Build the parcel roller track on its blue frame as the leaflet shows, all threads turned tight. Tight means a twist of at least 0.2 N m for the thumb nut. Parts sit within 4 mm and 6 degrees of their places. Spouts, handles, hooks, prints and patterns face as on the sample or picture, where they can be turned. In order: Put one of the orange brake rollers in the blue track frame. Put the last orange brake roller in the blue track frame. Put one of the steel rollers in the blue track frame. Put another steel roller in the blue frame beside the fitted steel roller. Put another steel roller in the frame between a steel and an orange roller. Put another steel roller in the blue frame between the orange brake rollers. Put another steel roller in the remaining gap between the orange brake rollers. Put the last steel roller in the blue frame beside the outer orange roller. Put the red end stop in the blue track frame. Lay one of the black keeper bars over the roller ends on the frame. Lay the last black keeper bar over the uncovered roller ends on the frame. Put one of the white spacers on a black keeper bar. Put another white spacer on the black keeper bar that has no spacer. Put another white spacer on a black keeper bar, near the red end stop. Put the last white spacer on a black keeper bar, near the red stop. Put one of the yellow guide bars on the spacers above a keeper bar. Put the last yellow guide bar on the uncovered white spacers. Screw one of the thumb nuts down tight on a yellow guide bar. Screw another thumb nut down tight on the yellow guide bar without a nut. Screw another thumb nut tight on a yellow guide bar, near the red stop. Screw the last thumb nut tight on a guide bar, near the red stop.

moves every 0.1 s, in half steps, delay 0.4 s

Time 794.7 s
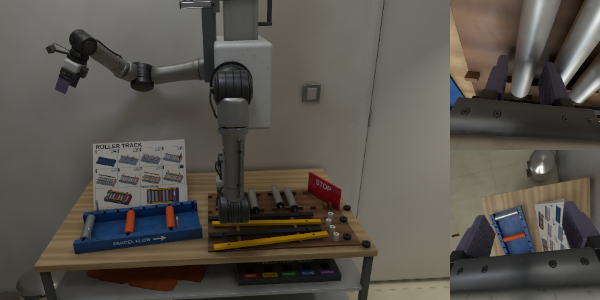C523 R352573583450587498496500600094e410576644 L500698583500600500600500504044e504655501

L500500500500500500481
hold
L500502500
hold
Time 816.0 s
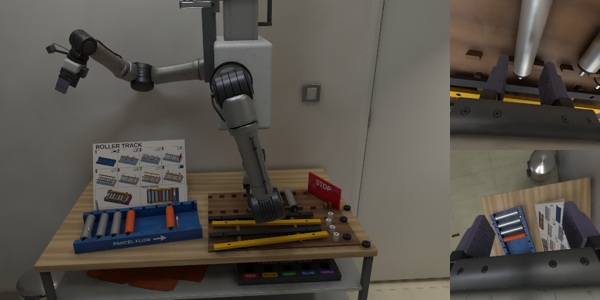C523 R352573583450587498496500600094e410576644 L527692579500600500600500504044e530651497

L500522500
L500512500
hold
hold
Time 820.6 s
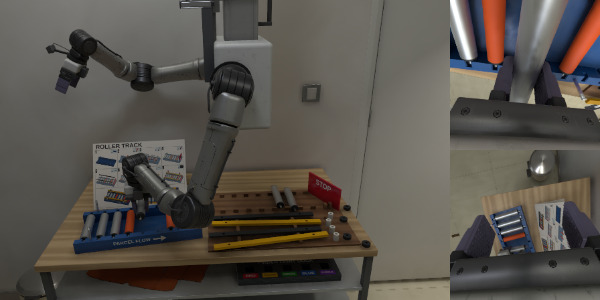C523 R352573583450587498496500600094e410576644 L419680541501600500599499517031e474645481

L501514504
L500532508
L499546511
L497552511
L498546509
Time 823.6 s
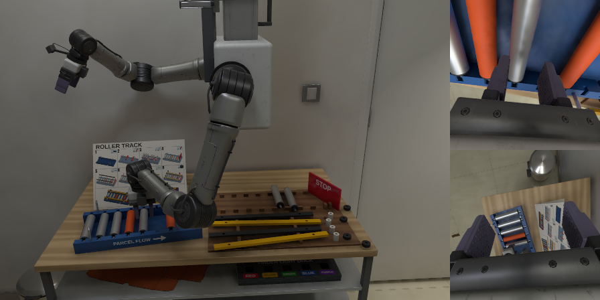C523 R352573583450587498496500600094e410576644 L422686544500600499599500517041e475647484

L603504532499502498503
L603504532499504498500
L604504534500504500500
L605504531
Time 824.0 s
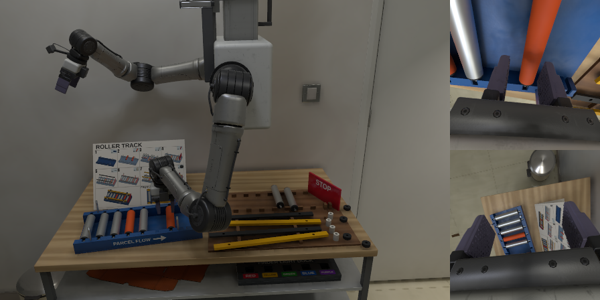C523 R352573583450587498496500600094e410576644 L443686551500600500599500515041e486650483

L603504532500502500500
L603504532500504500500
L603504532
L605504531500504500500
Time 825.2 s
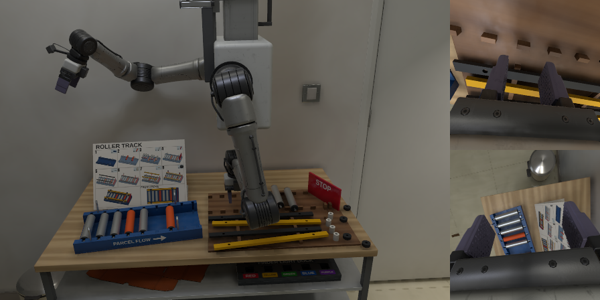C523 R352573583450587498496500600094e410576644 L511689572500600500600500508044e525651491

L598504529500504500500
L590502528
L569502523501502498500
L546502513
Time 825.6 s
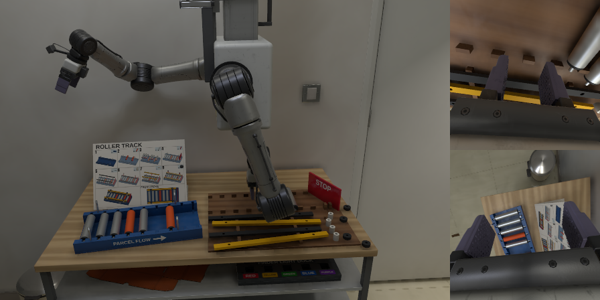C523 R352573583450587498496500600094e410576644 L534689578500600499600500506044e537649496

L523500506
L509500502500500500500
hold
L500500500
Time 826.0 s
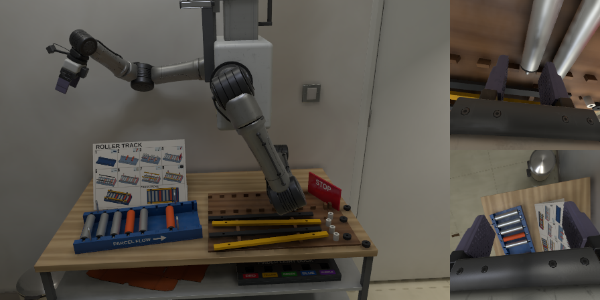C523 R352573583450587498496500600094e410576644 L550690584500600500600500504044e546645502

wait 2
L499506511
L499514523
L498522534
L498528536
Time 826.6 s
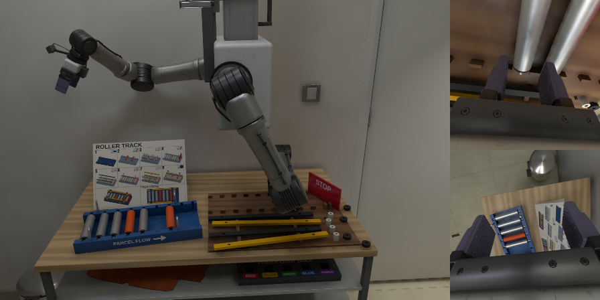C523 R352573583450587498496500600094e410576644 L553690584500600500600500504044e548645503

L499534523
L499534511
L499528502e487506504
L498522501
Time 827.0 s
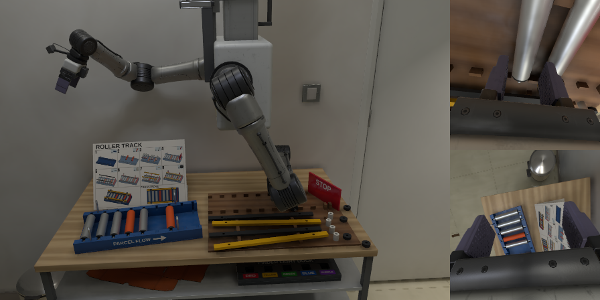C523 R352573583450587498496500600094e410576644 L553693589500600500600500504044e547645507

hold
hold
L502500499
L502502499500500500481
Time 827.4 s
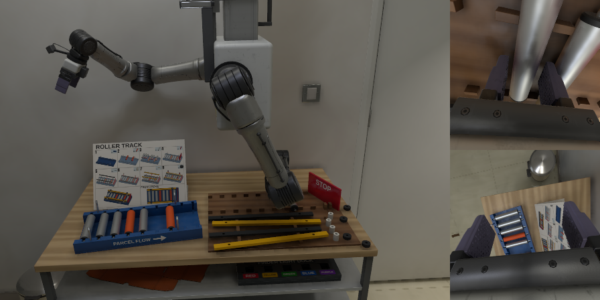C523 R352573583450587498496500600094e410576644 L553700592500600500600500504044e545646511

hold
hold
hold
hold
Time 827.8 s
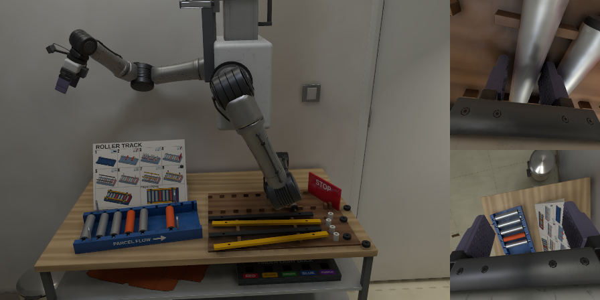C523 R352573583450587498496500600094e410576644 L553701592500600500600500504044e545646511

hold
hold
hold
hold
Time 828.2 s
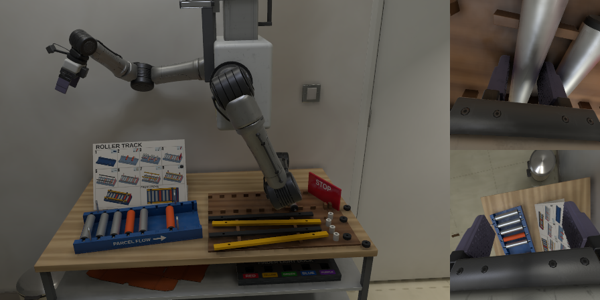C523 R352573583450587498496500600094e410576644 L553702592500600500600500504036e545646511

hold
L500482500
L498460501
L496438499
L486430494
L460446485
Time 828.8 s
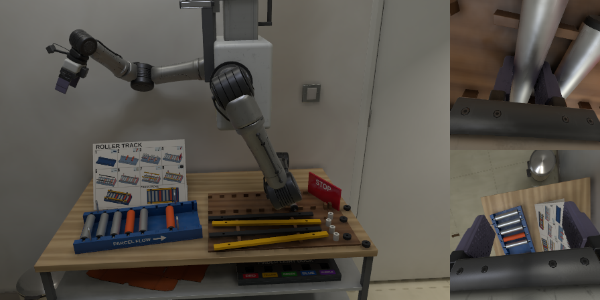C523 R352573583450587498496500600094e410576644 L553702592500600500600500504031e545646511

L434468474500498500500
L410482464
L401484461500498500500e450520467
L398486459501496502500
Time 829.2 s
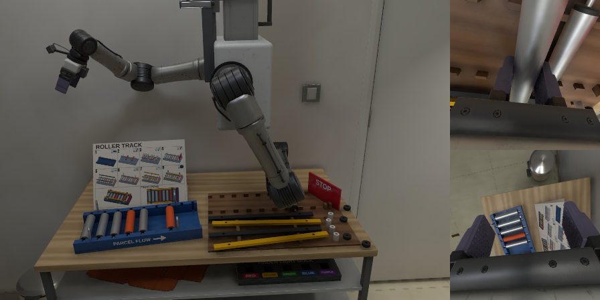C523 R352573583450587498496500600094e410576644 L551690591500600500600500504031e547645510

L396486460501496502500
L398486459500496500500
L398486459
L398486459498496501500
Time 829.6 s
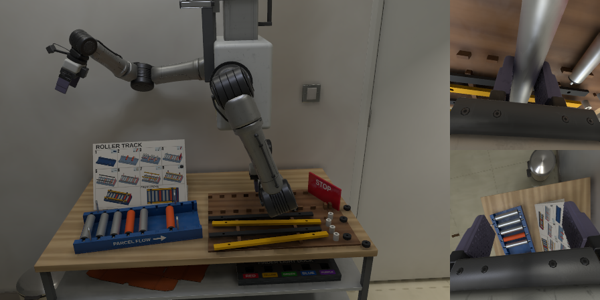C523 R352573583450587498496500600094e410576644 L531684583500600500600500506031e540648504

L396486458
L396486458500496500500
L398486459
L398486459501496502500
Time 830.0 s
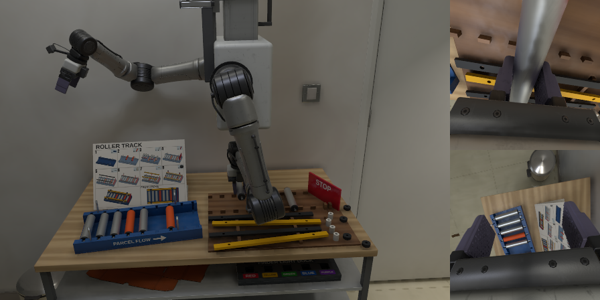C523 R352573583450587498496500600094e410576644 L509681574501600500600499508031e529651497

L398486459
L398486459500496500500
L398486459
L403488462498498501500
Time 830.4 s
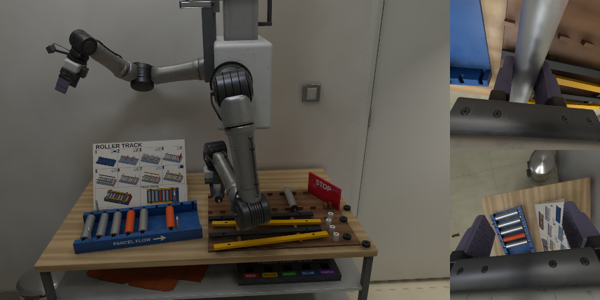C523 R352573583450587498496500600094e410576644 L486678565501600500599499511031e518653493

L408490463499496502500
L410494464
L414498465500498500500
L424500470500498500500
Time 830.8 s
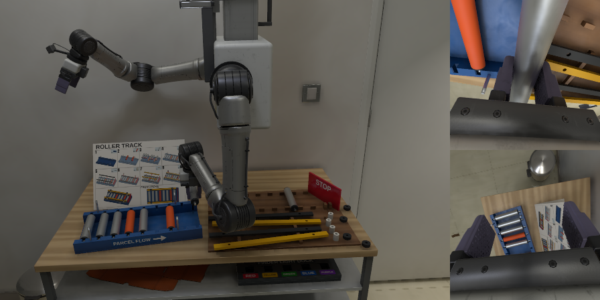C523 R352573583450587498496500600094e410576644 L464675556501600500599499513031e505653489

L439504477
L446514479500498500500
L448524478
L461522482501498502500
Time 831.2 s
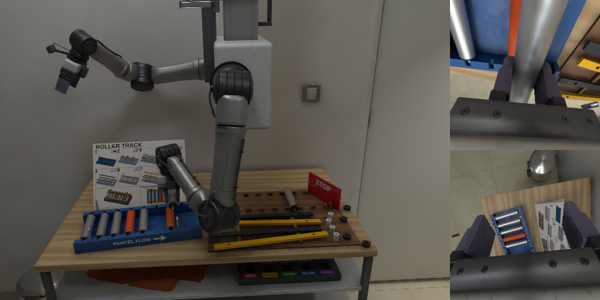C523 R352573583450587498496500600094e410576644 L447674550500600499599500515031e493652486

L478512490
L493504498
L498500501
L498500501
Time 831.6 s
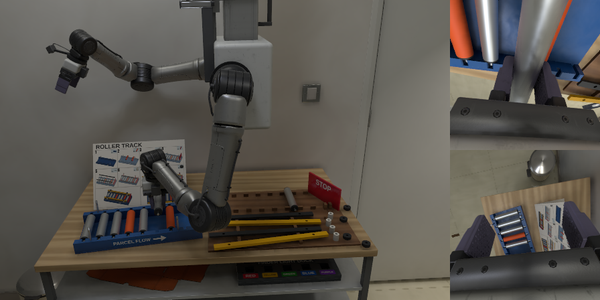C523 R352573583450587498496500600094e410576644 L433678544500600499599500517031e486650484

hold
hold
hold
L499514504
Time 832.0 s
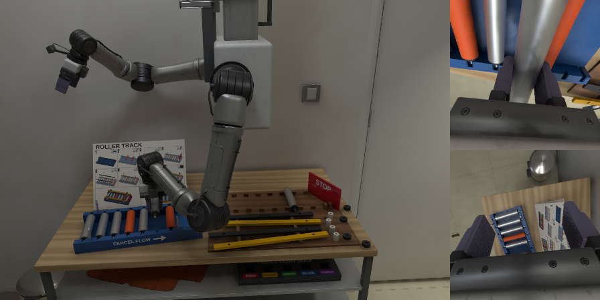C523 R352573583450587498496500600094e410576644 L432679543500600500599500517031e485650484

L498532509
L500546513
L499550511
L500544506
L501534502
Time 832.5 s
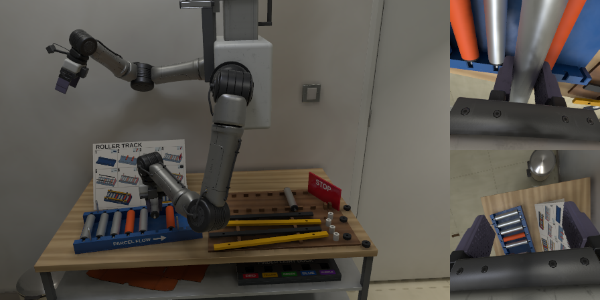C523 R352573583450587498496500600094e410576644 L431681544500600500599500517031e485650484

L500530500
L500528500
L500526500
L500522500
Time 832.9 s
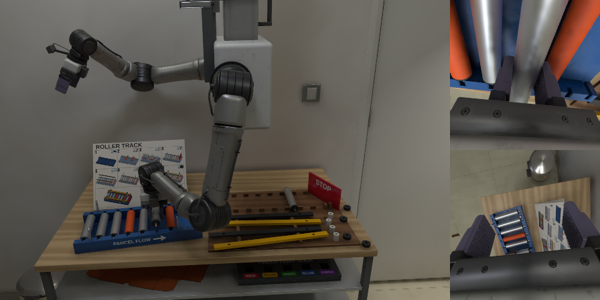C523 R352573583450587498496500600094e410576644 L431690546500600499599500517031e486650486

L500514500
hold
hold
hold
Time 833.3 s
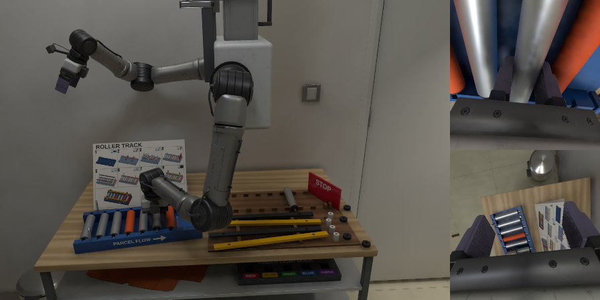C523 R352573583450587498496500600094e410576644 L431697546500600500599500517031e487651486

L500498500499500498510
hold
hold
hold
hold
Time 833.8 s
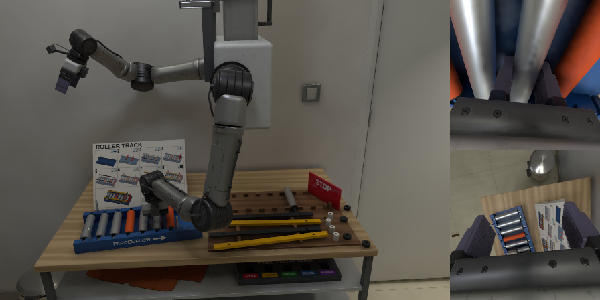C523 R352573583450587498496500600094e410576644 L431699546500600500599500517031e487651486

hold
L500492500
L500474500
L502454499
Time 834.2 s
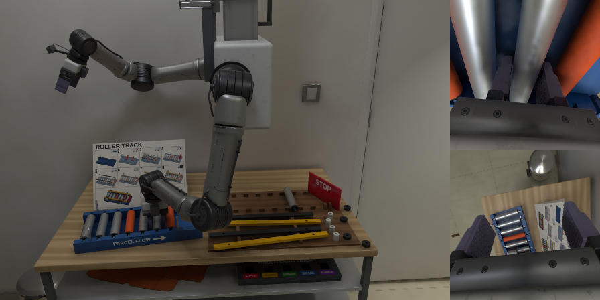C523 R352573583450587498496500600094e410576644 L431699546501600499599500517039e487651487

L507440502
L525446507
L552468514
L579490518500502500500
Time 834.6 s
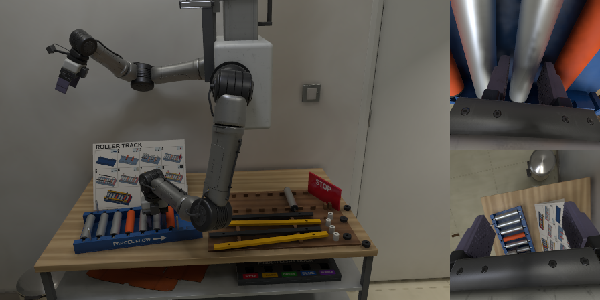C523 R352573583450587498496500600094e410576644 L431696546501600499599500517041e487651486

L596500521
L603504524500502500500
L606504527502504499500
L606504527502504499503
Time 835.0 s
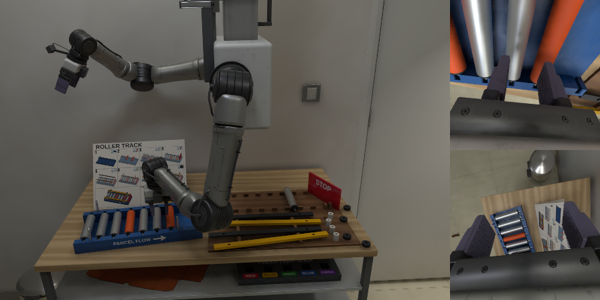C523 R352573583450587498496500600094e410576644 L437686547500600499599500517041e489651485

L606504527
L606504525499502498500
L606504525499504498500
L604504525
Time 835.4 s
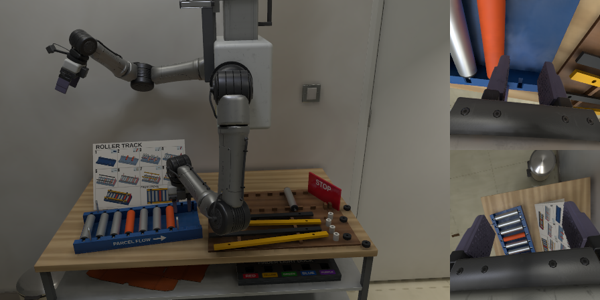C523 R352573583450587498496500600094e410576644 L459686552500600500599500515041e502652484

L604504527500502500500
L606504527500502500500
L606504525500504500500
L606504525
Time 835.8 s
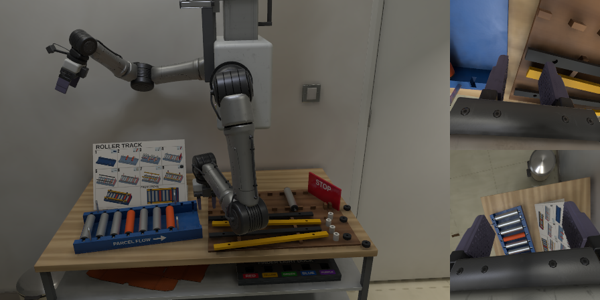C523 R352573583450587498496500600094e410576644 L482687558500600500599500513044e516651485

L604504527500502500500
L604504527500502500500
L606504527500504500500
L605504523
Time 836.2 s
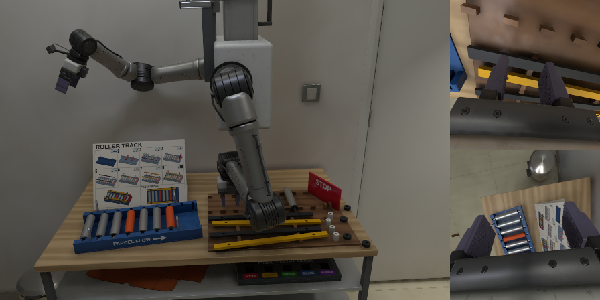C523 R352573583450587498496500600094e410576644 L505688564500600500599500511044e529649486

L606504525502502499500
L606504525501502498500
L606502525499504498500
L599502525
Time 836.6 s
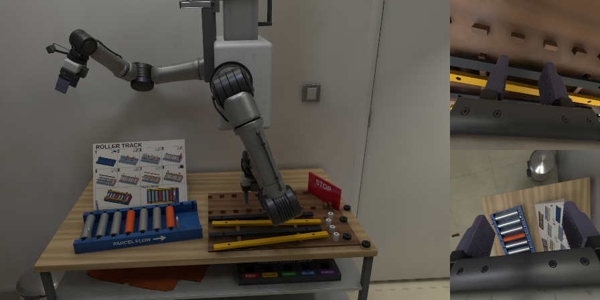C523 R352573583450587498496500600094e410576644 L527689569500600500600500509044e541646489

L590502523500502500500
L570502517
L545502510
L523502506
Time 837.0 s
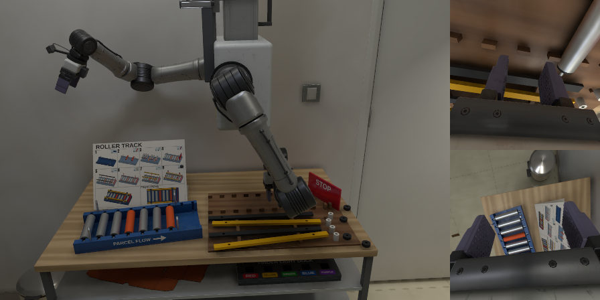C523 R352573583450587498496500600094e410576644 L551690575500600500600500507044e552641493

hold
hold
L500500500
hold
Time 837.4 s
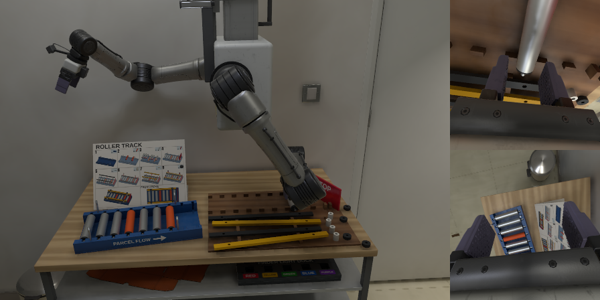C523 R352573583450587498496500600094e410576644 L566690579500600500600500506044e559637498

hold
L499506511500502500500
L497514520
L496522528502502499500
L496528528502502499500e484512530
L497532520500502500500
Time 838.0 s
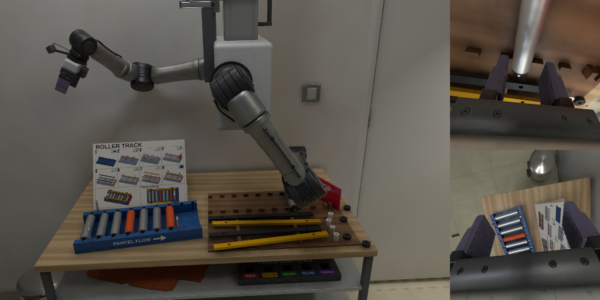C523 R352573583450587498496500600094e410576644 L567690579500600500600500506044e560637498

L498532509
L501528502
L500522500
hold
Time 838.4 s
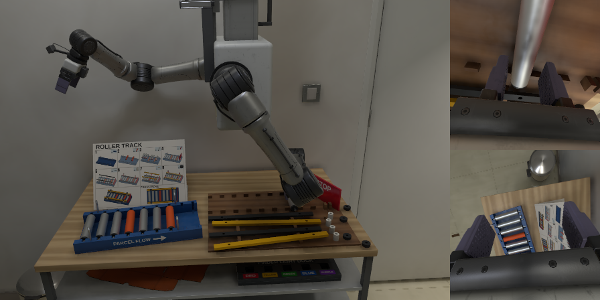C523 R352573583450587498496500600094e410576644 L567695584500600500600500504044e558639503

L500502500
hold
L500500500500500500481
L500502500
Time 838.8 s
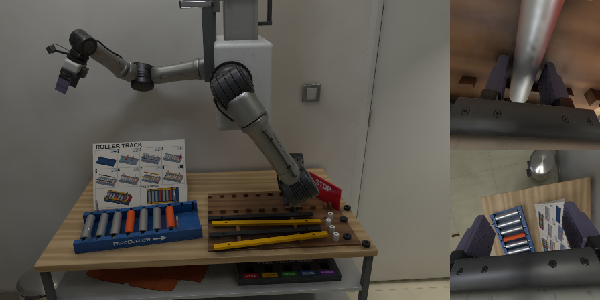C523 R352573583450587498496500600094e410576644 L566701585500600500600500504044e556640506

hold
hold
L500500500
hold
hold
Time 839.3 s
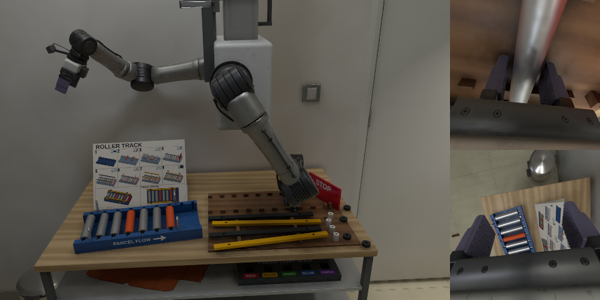C523 R352573583450587498496500600094e410576644 L566701585500600500600500504044e556640506

hold
L500482500
L500462500
L498442499
L489432497
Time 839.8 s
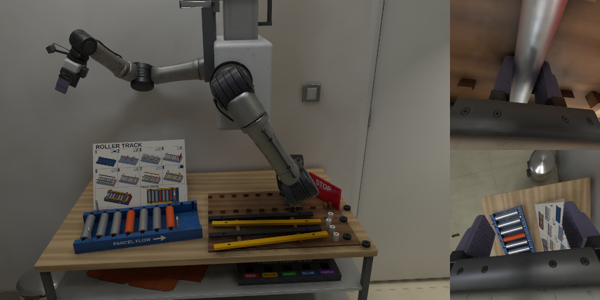C523 R352573583450587498496500600094e410576644 L566702585500600500600500504031e556640506

L466446489
L442466480500498500500
L416482471501496502500e468520470
L405486468
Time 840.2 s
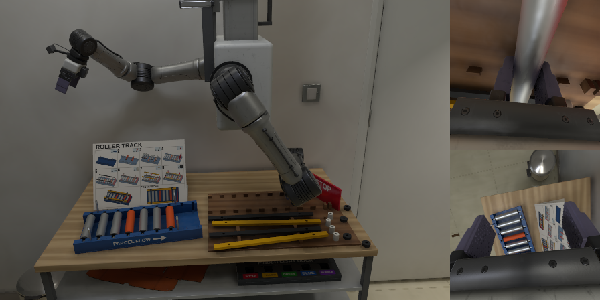C523 R352573583450587498496500600094e410576644 L566694585500600500600500504031e558639504

L400488467500496500500
L400488467
L400488465498496501500
L400488465499496502500
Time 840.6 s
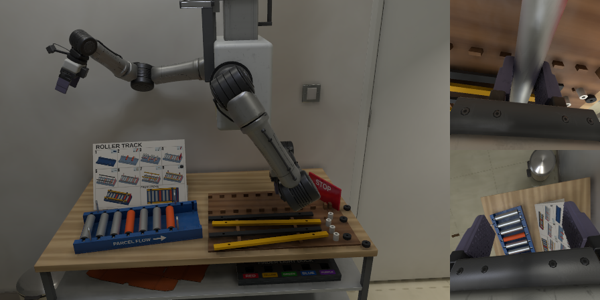C523 R352573583450587498496500600094e410576644 L552685580500600500600500506031e555640499

L400488465501496502500
L398486466500496500500e446518481
L398486466500496500500e443518484
L399488468
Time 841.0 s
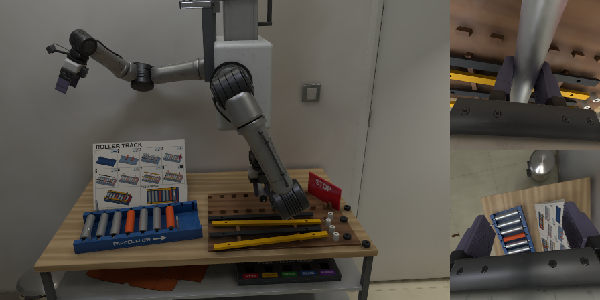C523 R352573583450587498496500600094e410576644 L530683573500600500600500508031e547644494

L400488467500496500500
L402488467
L402488465500496500500
L400488465
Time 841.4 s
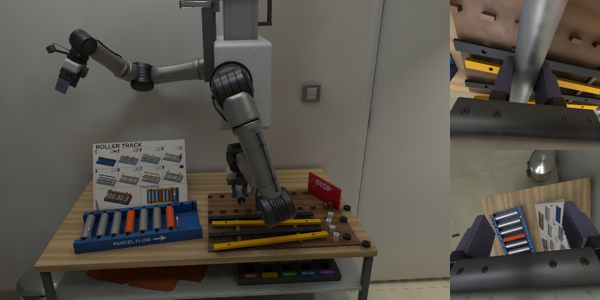C523 R352573583450587498496500600094e410576644 L511680566500600500599500511031e536648490

L400486465499496502500
L400488467499496502500
L407490469500496500500
L416494471500496500500
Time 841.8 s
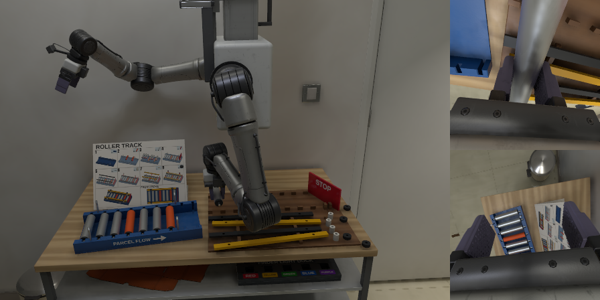C523 R352573583450587498496500600094e410576644 L487677558501600501599499513031e524651487

L437506477
L458518485
L477520492
L488514495
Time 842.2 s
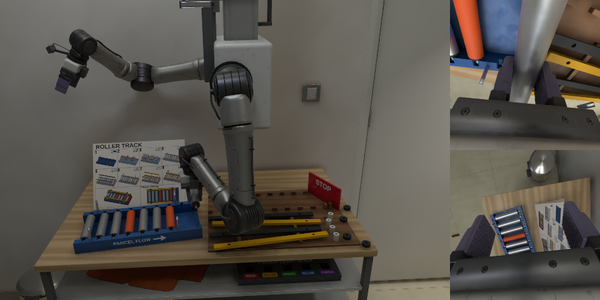C523 R352573583450587498496500600094e410576644 L466675551500600500599500516031e511652486

L493508498
hold
hold
hold
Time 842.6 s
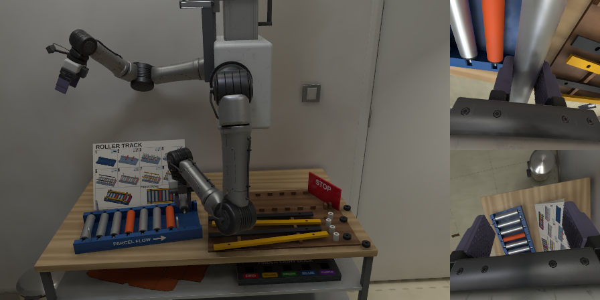C523 R352573583450587498496500600094e410576644 L457679548500600500599500517031e505652485

hold
L499514504
L498532509
L500546513502498499500
L500552513
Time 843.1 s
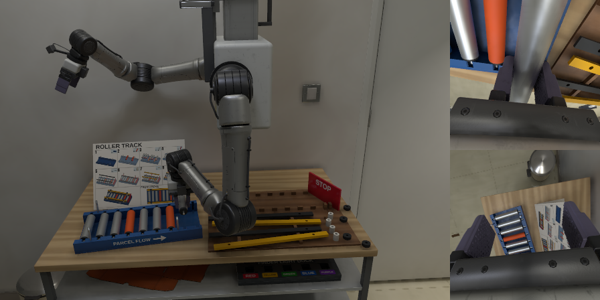C523 R352573583450587498496500600094e410576644 L457679548500600500599500517031e505652484

L500544506
L499534502
L500530500
L500528500
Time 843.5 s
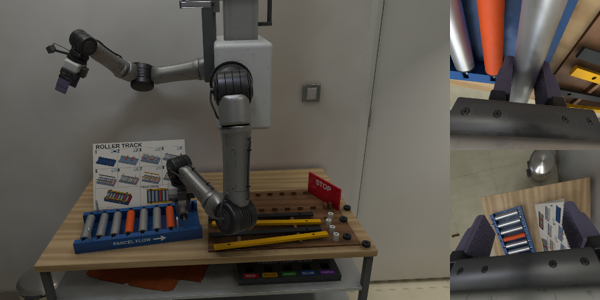C523 R352573583450587498496500600094e410576644 L457685549500600500599500517031e505652485

L502526499
L500522500
L500514500
hold
